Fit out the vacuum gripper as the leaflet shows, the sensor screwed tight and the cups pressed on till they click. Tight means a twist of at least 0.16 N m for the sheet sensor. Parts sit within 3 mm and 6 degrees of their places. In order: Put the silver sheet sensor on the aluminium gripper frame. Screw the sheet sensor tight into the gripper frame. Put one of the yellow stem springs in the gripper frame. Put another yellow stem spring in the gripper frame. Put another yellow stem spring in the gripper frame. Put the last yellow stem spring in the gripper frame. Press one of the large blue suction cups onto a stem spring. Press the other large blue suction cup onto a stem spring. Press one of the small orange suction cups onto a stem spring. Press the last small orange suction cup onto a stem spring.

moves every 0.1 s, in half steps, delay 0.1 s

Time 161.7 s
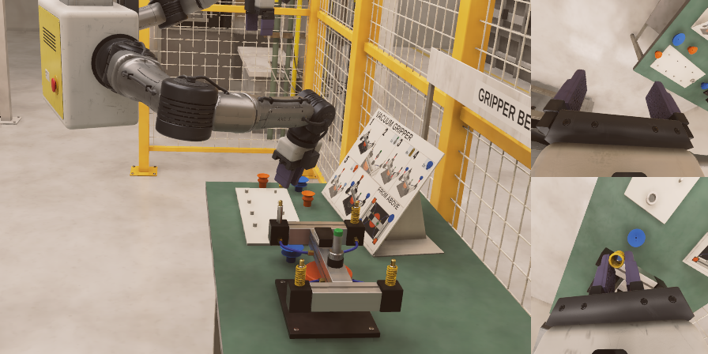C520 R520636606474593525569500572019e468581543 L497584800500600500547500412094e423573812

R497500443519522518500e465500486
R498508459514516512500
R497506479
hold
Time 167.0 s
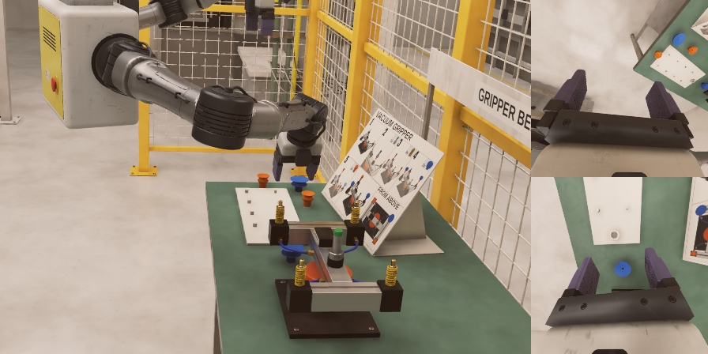C520 R526646645492594533598501521073e494590560 L497584800500600500547500412094e424572812

R515526606489528497500
R512530605489528499500
R510528604489528499500
R510528604490528501500
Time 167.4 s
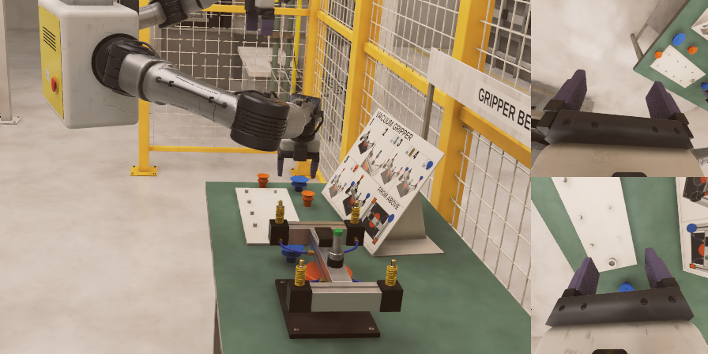C520 R529652668500597526600500500073e510595581 L497584800500600500547500412094e423572812

R510528604490528501500
R512528605489528502500e545516618
R512526605489528502500
R512526603490528501500
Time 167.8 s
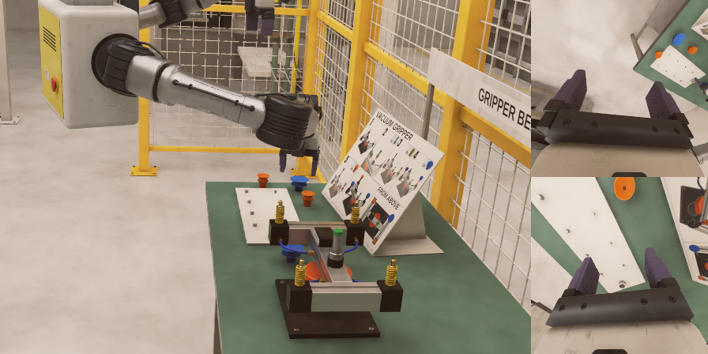C520 R531658691502599517598501479073e520600606 L497584800500600500547500412094e423573812

R510526604490528501500
R509526605489528502500
R509526605490528504500
R510528604491528505500
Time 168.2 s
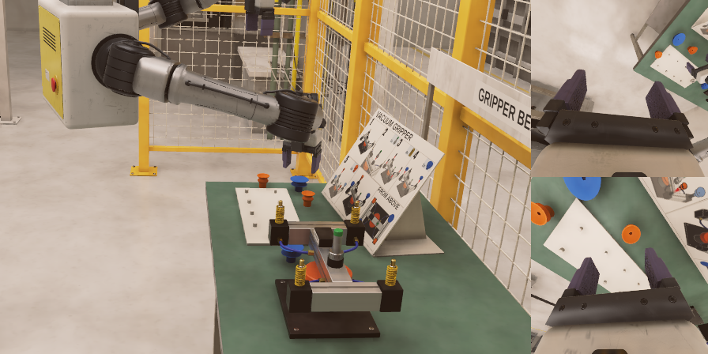C520 R534663713503600508591501459073e522605633 L497584800500600500547500412094e423573812

R511528601491528505500
R508532590493524504500e474512618
R506536573494518503500
R504524540497510500500
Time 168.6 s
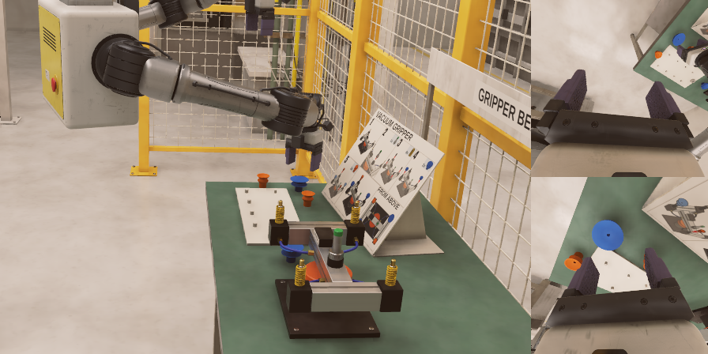C520 R536670734500600501581501442073e516608657 L497584800500600500547500412094e423572812

R502510511
hold
R503500497500500500500
hold
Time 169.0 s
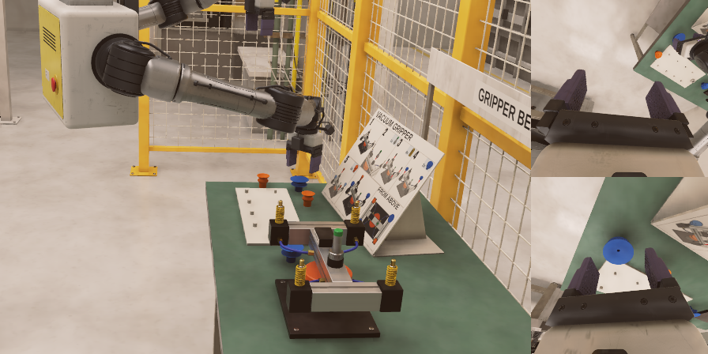C520 R536672737500600500580500440073e515609659 L497584800500600500547500412094e423573812

R497504500
R493522498
R489542497
R490550498
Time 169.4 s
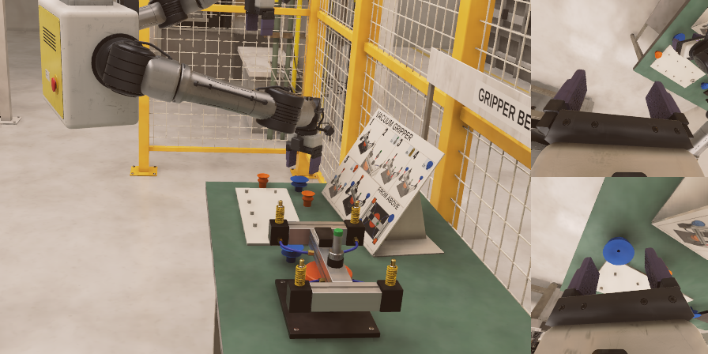C520 R535675737500600500580500440073e514611660 L497584800500600500547500412094e423573812

R496544498
R500536500
R501528499
R500516500
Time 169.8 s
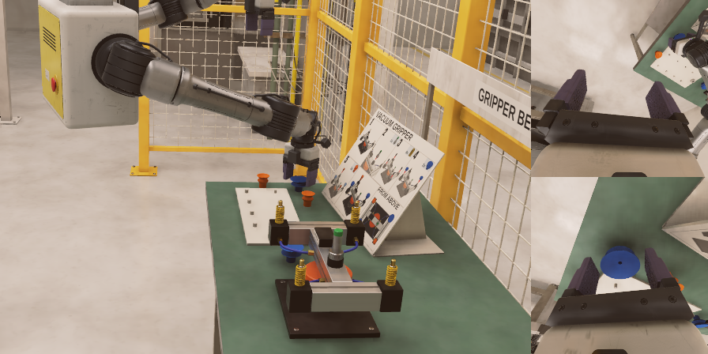C520 R534684737500600500580500440073e512616661 L497584800500600500547500412094e423573812

R500506500
R500500500
R500500500500500500460
R500500500500500500460
R500500500500500500460
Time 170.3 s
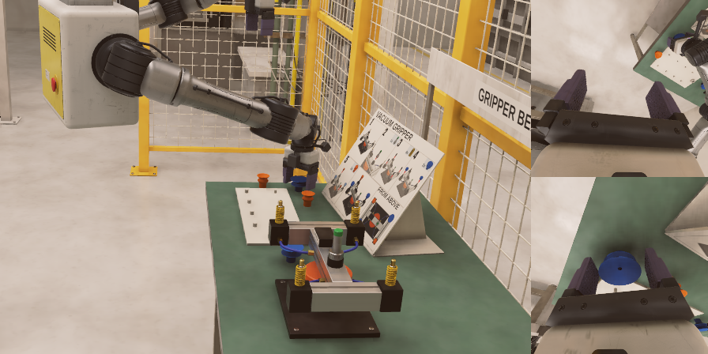C520 R534686736500600500580500440073e512616661 L497584800500600500547500412094e423573812

hold
R500500500500500500460
R500500500500500500460
R500494500500500500490
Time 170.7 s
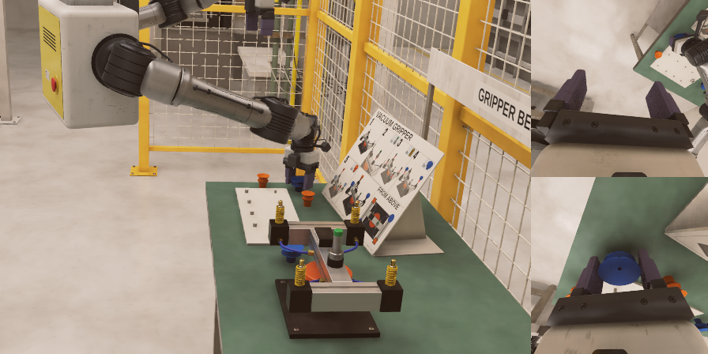C520 R535686736500600500580500440054e512616661 L497584800500600500547500412094e423573812

R500468494500502500490
R504440483500504500490
R511438455500508500500e531464445
R513452428500512500500e534468424
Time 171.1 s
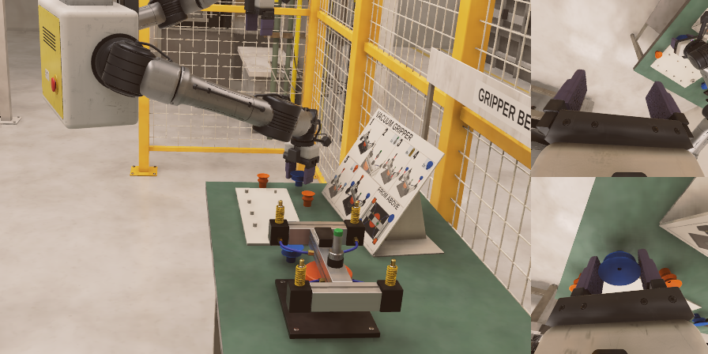C520 R535677734500600501578500438054e516611654 L496584800500600500547500412094e423572812

R517464409499516501500e529476407
R518466400500518503500e523478401
R518466400500518503500
R519466399500520500500
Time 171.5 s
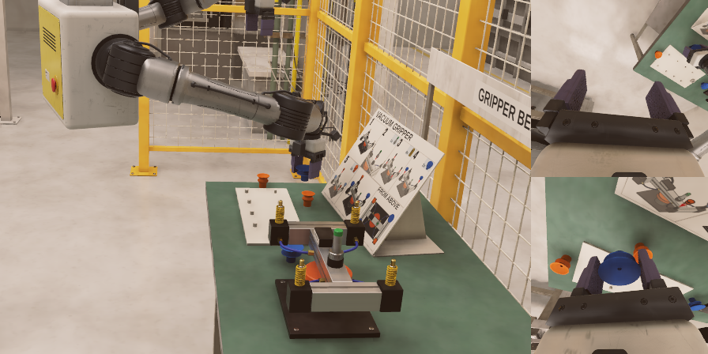C520 R538669715500600501570501429054e521606633 L496584800500600500547500412094e423573812

R519466399500520500500
R519466399499518501500
R518466400499518501500
R518466400500518500500e488472406
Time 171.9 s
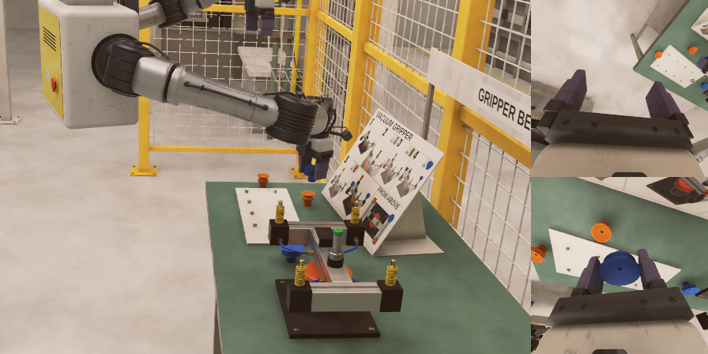C520 R543661690500600501558500419054e521602612 L497584800500600500547500412094e423573812

R518466400500518500500
R518468400499518501500
R519466402499520501500
R518466400500520500500
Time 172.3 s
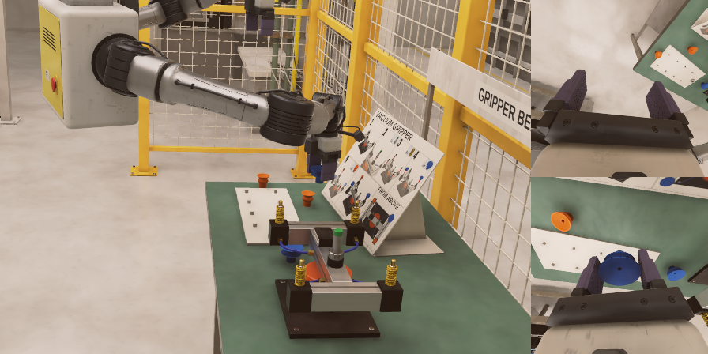C520 R546654671500600501548500412054e516597593 L497584800500600500547500412094e423573812

R518466400500518500500
R518466400500518500500
R519466402499518501500
R519466402499518501500e461472436
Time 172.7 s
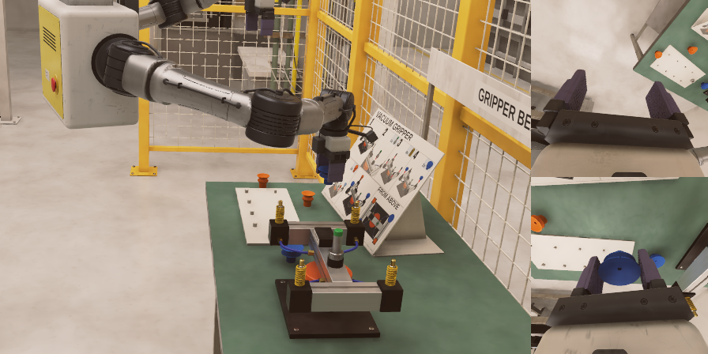C520 R549647650500600501535501406054e508592577 L497584800500600500547500412094e423573812

R518466400500518500500
R518466400500518500500
R518466400500520500500
R519466402499520499500
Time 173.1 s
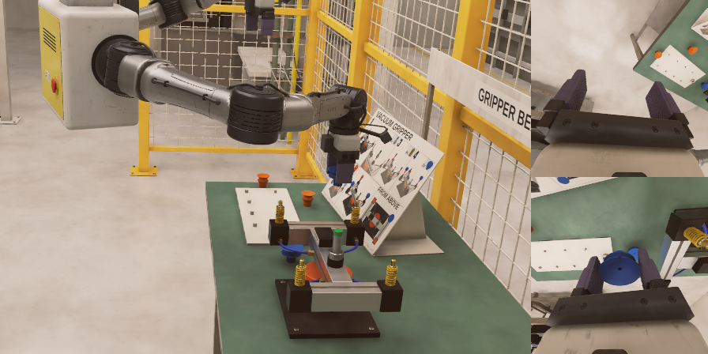C520 R553640628500600501522501403054e499588565 L497584800500600500547500412094e424573812

R519466402499518499500
R519470399499518501500
R518478398500518500500
R518488398500520500500
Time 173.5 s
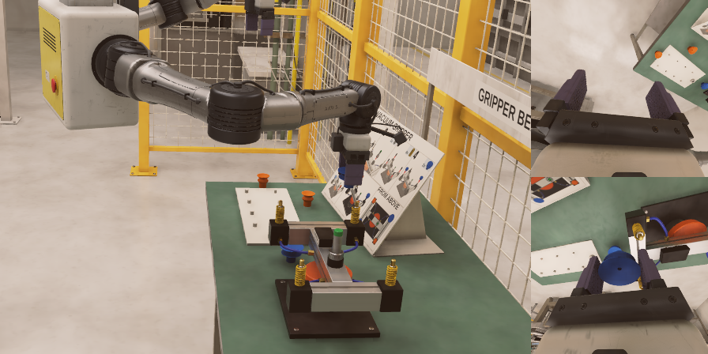C520 R557633607500600501508501400054e490586557 L497584800500600500547500412094e424573812

R519496396500520500500
R519500396500520500500
R519500396499520499500
R518500395497520500500
